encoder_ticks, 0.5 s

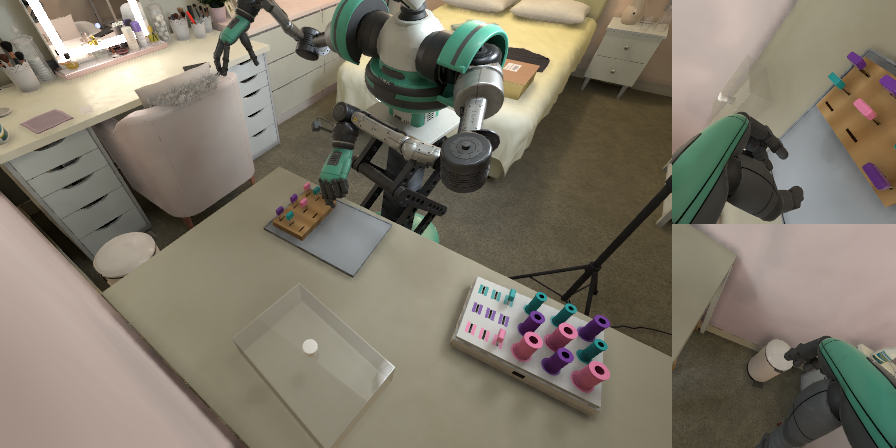R joints -4 63 48 129 74 -98 18, 382 -404 306, 0 0 -100, 100 0 0, 96, tips 15 -12 123, 21 106 124, 4 106 125, -13 107 122, -28 104 102. L joints 80 39 -91 128 38 -111 96, 405 117 110, -7 24 -97, -95 -30 0, 21, tips 15 -22 124, 15 -72 125, 6 -43 74, -10 -40 66, -21 -39 59. Torso joints 236. Base. Camera 823 643 719, -42 -54 -73, -78 63 -2
2002,2768,2595,3517,2891,934,2250,96,15,-12,123,21,106,124,4,106,125,-13,107,122,-28,104,102,2961,2487,1011,3501,2483,790,3142,21,15,-22,124,15,-72,125,6,-43,74,-10,-40,66,-21,-39,59,236,0,0,2048

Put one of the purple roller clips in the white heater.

2001,2767,2593,3518,2891,935,2252,96,15,-12,123,21,106,124,4,106,125,-13,107,122,-28,104,102,3056,2293,892,3403,2581,810,3287,21,15,-21,125,15,-71,125,6,-43,74,-10,-40,65,-21,-39,59,237,0,0,2048
